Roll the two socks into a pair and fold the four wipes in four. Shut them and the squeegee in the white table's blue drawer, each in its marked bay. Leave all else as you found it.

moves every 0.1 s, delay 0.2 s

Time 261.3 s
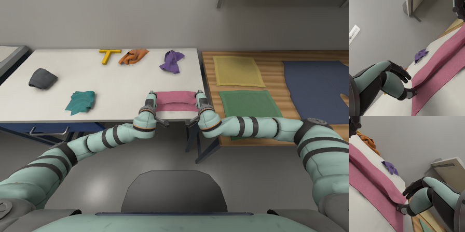C560 R528614336499583555498445583025t513520605i518558605m503558605e602582279 L476614335499583555501555417025t513480605i518442605m504442606e406602268 E500550

R500490500483500500500 L500490500483500499500t500499500e513500509
R499492501483500500500 L500492501483500500500e515500510
R499493502484500499500 L501494503484500500500e516500511
R499494504484500499500 L501494504484500500500e518499512
R499495505483500500500 L500495505483500500500e518497513
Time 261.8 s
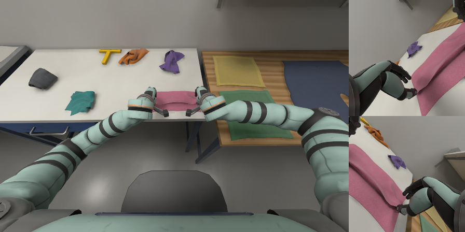C560 R528610336500596529499471596025t513520605i518558605m503558605e602575284 L476610335500596529501529404025t513479604i518442605m504442606e411602272 E500550

R499495506483500500500 L500496506483500500500
R499496509483500500500 L501496508484500499500
R499497510484500500500 L501496510485500499500
R499497509488500500500 L501498509488500500500
R499497506492500500500 L501498506491500500500
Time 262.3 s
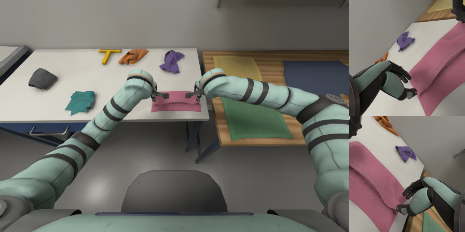C560 R527609339500600497498503600025t513520605i518558605m503558605e598567290 L476608338500600497501497400025t513479604i518442605m504442606e421600279 E500550

R499498502495500500500 L500498502
hold
hold
L500498499
R500499500 L501499500
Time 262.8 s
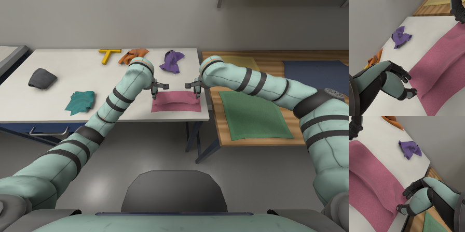C560 R527608341500599485498515599025t513520605i518558605m503558605e596564292 L477608340500599486501486401025t513479604i518442605m504442606e425597283 E500550

R497503501502500500500 L503502501501500500500
R493507502503500500500 L506506503502500500500
R490510502503501500500 L509510504503501500500
R490511502504501500500 L509512505504501500500
R493511501504501500500 L506511503504501500500
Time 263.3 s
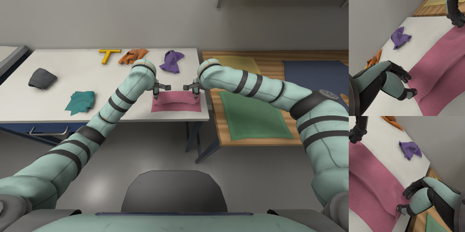C560 R525611342500599488499512599025t513520605i518558605m503558605e594566292 L479610341500599488501488401025t513479604i518442605m504442606e426598283 E500550

R497510500503501500500 L503509500503501500500
R499507499 L501507499
R499506499 L500506499
R500504499 L500503499
R500502499 L499501499
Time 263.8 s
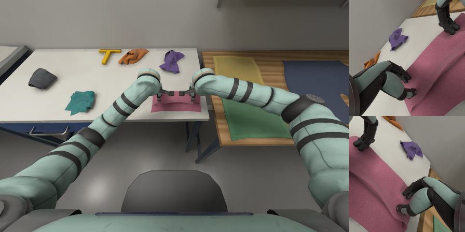C560 R522617343500600493500507600025t513520605i518558605m503558605e592570292 L481617343500600493499493400025t513479604i518442605m504442606e425599281 E500550

hold
L500501499
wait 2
R500501498t500499500i500503500m501503500 L500501498t500502500i500497500m500498500
R500501497t500497500i500505501m501505501 L500501497500500500500t500503500i500496500m500497500
R500501496i500506501m500505501 L500501497t500503500i500495500m500495500
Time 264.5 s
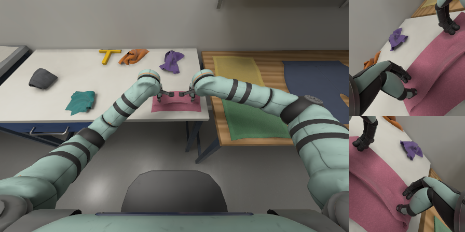C560 R523618343500600494500506600024t513520605i518557605m503557605e591571293 L481617343500600494500494400024t513479604i518443605m504442605e425599282 E500550

R500502496500500500500i500506501m500505501 L500501497i500495500
R500502497t500497500i500507500m500506500 L500501497500500500500t500503500i500494500m500494500
R500502497t500498500 L500501497i501494501m500495501
R500502497t500496500i501507500m500507500 L500501497t500504500i501493501m500494501
R500502497500500499500i501507500 L500501497i501493501m500494501
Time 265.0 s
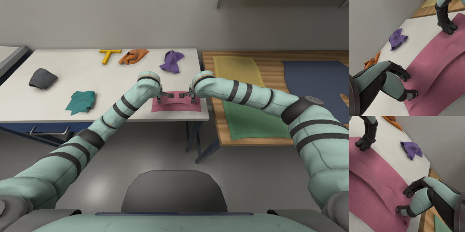C560 R522617342500600494500506600034t513517605i517563605m504563605e592571292 L481617342500600495499495400034t513483605i517437605m503437604e425600281 E500550

Rt500496500i501508500m500507500 L500501498500500500500t500504500i500492500m500493500
R500502498t500497500i500507500 L500501498
R500502497t500496500i500507500m500506500 L499501497t500504500i500493499m499494500
R500501497t500496500i500507500m500505501 L499501497t500504500i500494500m499495501
R500501497500500500500t500496500i500507500m500505501 L500501497i500494500m499495501
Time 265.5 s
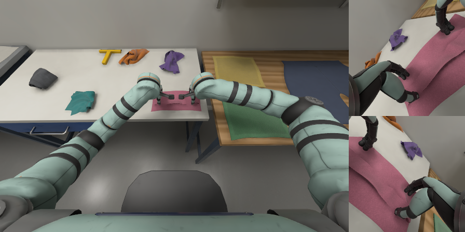C560 R522618341500600495500505600045t513512605i518569605m504570604e592572292 L482617341500600496500496400046t512488605i518430605m504430605e425601280 E500550

R500502497t500496500i500506500m499505501 L500501497500500500500t500504500i500495500m500495501
R500502497i500505500
R500501497i500502500 L499501497i500501500
Li500504500
Ri500496500 L500501499
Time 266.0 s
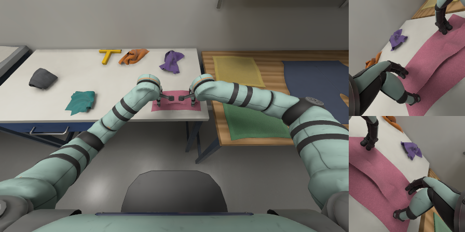C560 R522618340500600496500504600057t512507605i518578605m503575605e592572292 L481617340500600496499496400056t512493605i518423605m503426605e424601280 E500550

Ri500495500m500501501 Li500503500m500499501
Rm500500501 Lm500500501
R501501499 L500500499
R501495499501500500500m501499501 L500495499501500500500m500501501
R501490499502500500500t500501500i500498500m500498501 L500490500502500500500t500499500i500502500m500502500
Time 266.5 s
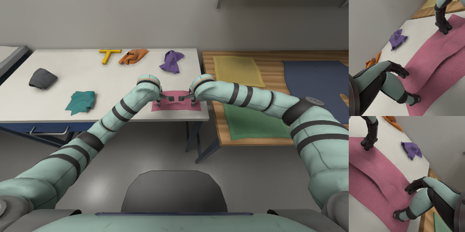C560 R522617340500600496500504600055t513506605i518573605m503575605e593572292 L481617340500600496499496400055t512494605i518427605m504425605e424601279 E500550

R500489499502500500500t500502500i500497500m500499500 L500489500503499500500t501498500i500503500m500501500
R500491499502500500500t500508499i500494500m500498499 L500491499503500500500t501492499i500506500m500502499
R500494500502500500500t500503500i500497500m500495499 L500495500t500497500i500503500m500505500
R499497501t500504500i500496500m500495500 L500498501501500500500t500496500i500504500
R499499502501500500500m500495500 L500499501m500505500
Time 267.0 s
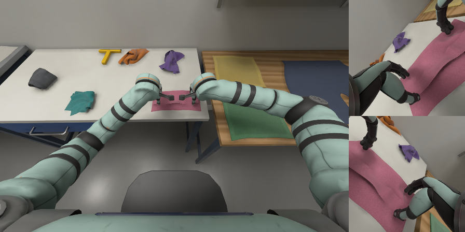C560 R523614340500600500500500600048t513511604i518569605m503573605e593571291 L481613340500600501500501400048t513489604i518431605m504427605e424601279 E500550

R500499502t500504500i500495500m500495500 L499499502t500496500i500505500m500505500
R500499502501500500500m500495500 L499499502501500500500m500505500
R500499502t500501500i500499500m500499500 L500499502t500496500i500505500m500505500
R500499502501500500500t500508499i500495500m500498500 L500498502501500500500t500496500m500505500
R500498503t500504500i500496500m500496500 L500498502t500498500i500502500m500501500
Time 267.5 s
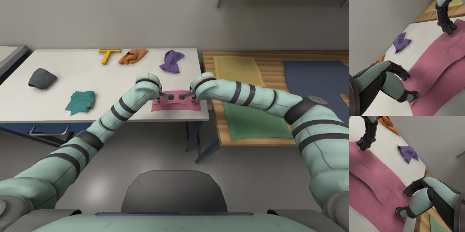C560 R523614341500600502500498600037t513514604i518564605m503565605e593571291 L481614341500600502500502400037t513485604i518437605m504435605e424600279 E500550

R500498503501500500500t500504500i500496500m500495500 L500499503501500500500t500491498i500505499m500503499
R499499503t500503500i500496500m500495500 L500499503t500497500i500504500m500505500
R499499502501500500500t500503500m500495500 L500498503t500497500
R500498501t500503500i500498500m500499500 Lt500502501i500499501m500499501
Rt501509498i500495499m500497499 Lt500495499i500503499m500501499
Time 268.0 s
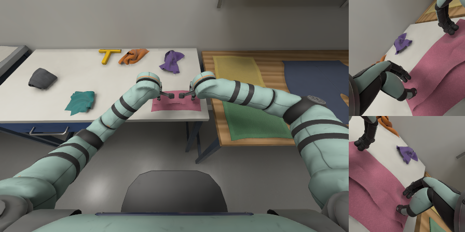C560 R522614343500600503500497600026t513520604i518558605m504560605e593571292 L481614343500600503500503400025t513479604i518443605m504441605e424600280 E500550

Rt500501500i500499500m500499500 L500499499t500499500i500501500m500502500
R500499499t500506498i500496499m500497499 Lt500496499i500503499m500503499
Rt499496501i500502501m500500501 Lt501491498i500506499m500504499
Lt500499500i500501500m500501500
Lt500495499i500503500m500502500
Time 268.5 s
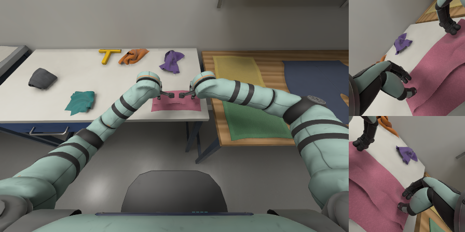C560 R523614344500600503500497600016t513526603i518554604m504556605e593571292 L481614344500600503500503400019t513476604i518445605m504443605e424599281 E500550

Lt499506502i500496501m500499501
R500500499 L499500499
R500502499 L499502499
R499504499 L500503499m500499500
R499505499 L500504499
R500505499 L500505499
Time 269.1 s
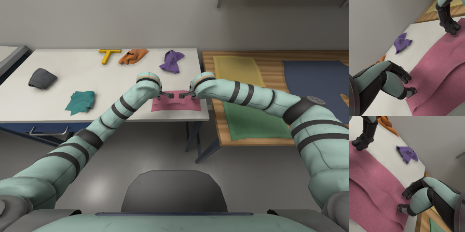C560 R523615344500600503500497600022t512522604i518556606m504557606e593571291 L481614344500600503500503400021t513477605i518444605m504444605e424600280 E500550

R500505499 L500505499
R500504499 L500504499
R500503499 L499503499
hold
hold
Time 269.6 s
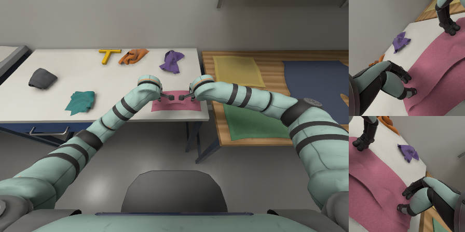C560 R523618344500600503500497600022t512522604i518557606m504557606e592573291 L481617344500600503500503400022t512478605i518444605m504443605e423600280 E500550

Lt500501500
hold
Rt501496501i500502500m500501500 Lt500503500i500498500m500498500
R500502499 L500502499t500504500
R500502498t501495501i500503500m500502500 L500502498t500505500i500497500m500497500
R500503497t501493501m500503500 L500502497t500507500i500497500
R500503496t501492501 L500502496t500508501i500497500m500497500
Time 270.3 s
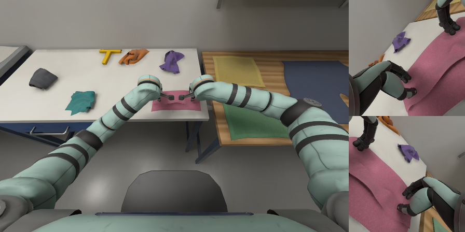C560 R523618344500600503500497600023t512522604i518558606m503558606e592573292 L481617344500600503500503400023t513478604i518443605m504442605e423600280 E500550

R500502496t501489501i500503500m500503500 L500501496t500510501i500497500m500497500
R500502496i500502500m500501500 L500501497t501511501i500497500m500497500
Rt501486501i500504500m500503500 L500502497t501512501i500497500m500497500
R500503497i500502500m500502500 L500502496t501511501i500497500m500497500
R500503496t500486501i500504500m500504500 L500502496t501512501i500497500m500497500
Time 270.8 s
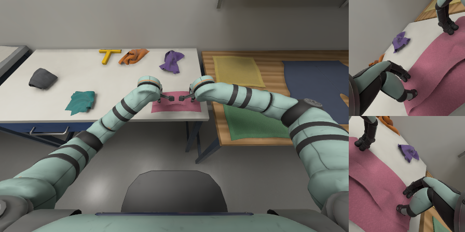C560 R523618343500600503500497600030t513519604i518561606m503561606e593573291 L481617343500600503500503400032t512482604i518438605m504438605e423601279 E500550

R500503496t500489500i500502500m500502500 L500502497i500497500m500497500
R500503496500500500500t500487500i500504500m500504500 L500502497t501510500i500497500m500497500
Rt500490499 L500502497t500509499i500497500m500497500e496499500
R500503497t501490499i500504500m500504500 L500502497t500508499i500497500m500497500
R500503496t501492499i500505500m500505500 L500502497t500508499i500496500m500496500
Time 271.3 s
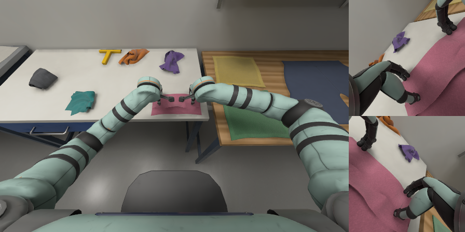C560 R522617342500600503500497600045t513508605i518566606m503565606e593573291 L481617342500600503500503400046t513492605i518434605m504433605e423601279 E500550

L500502496t500505500
R500502496t501497500 L500502496500500500500
Rt500505501i500497500m500497500 Lt501500501i500499500
Rt500514501i500492499m500494499 Lt501499501
Rt500507501i500501500m500501500 Lt501497501
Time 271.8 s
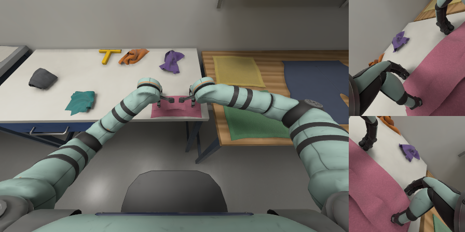C560 R522618341500600502500498600060t513499604i518572606m503571606e593574291 L481617341500600502500502400058t512500604i518429605m504429605e423601279 E500550

Rt500508501i500498500m500498500 Lt501496500
Rt501513500i500495500m500496500 Lt501496500
Rt501512500m500495499 Lt501495500
Rt501509499i500496499 Lt501494500
Rt501506500i500497500m500497500 Lt500492501i500504500m500502500
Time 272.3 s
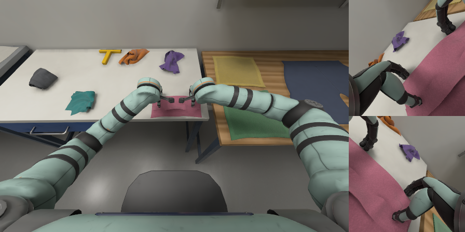C560 R522618341500600502500498600050t512505605i518566605m503567606e593574291 L481617341500600502500502400057t513498604i518429605m504429605e423601279 E500550

Rt500504500m500497500 Lt501486500i500509499m500505499
Rt500503500 Lt501483499i500510499m500506499
Rm500498500 Lt501486500
Rm500498500 L499502500t501492499i500504500m500504500
Lt500497500m500504500
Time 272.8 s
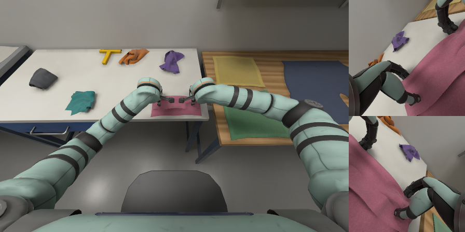C560 R522618341500600502500498600038t513511604i518561605m503562605e593574291 L481617341500600502500502400043t513490604i518436604m504433604e423601279 E500550

hold
hold
Lm500502501
Rt500502500 Lt500500501m500501501
L500501499502500500500i500500501
R501501499504500500500 L500500499505500500500m500501500
